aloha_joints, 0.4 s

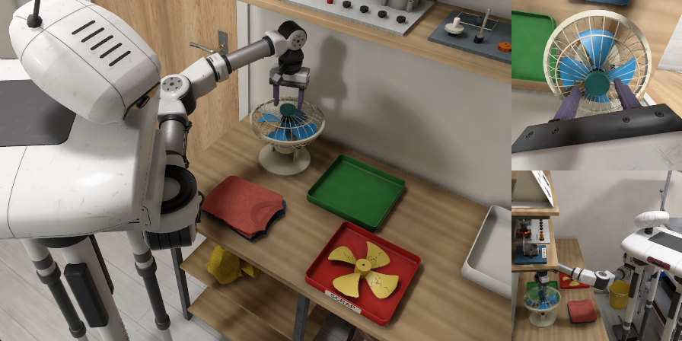R joints -95 102 82 71 81 100 131, 557 520 236, 1 0 -100, -95 33 -1, 62. Torso joints 629. Base. Camera 375 -646 1059, 5 73 -69, 100 -7 0
[-1.662, 1.775, 1.438, 1.243, 1.414, 1.752, 2.295, 0.56, 0.629, 0.000, 0.000, 0.000]

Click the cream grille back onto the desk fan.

[-1.828, 1.802, 1.358, 1.550, 1.338, 1.774, 2.132, 0.68, 0.629, 0.000, 0.000, 0.000]
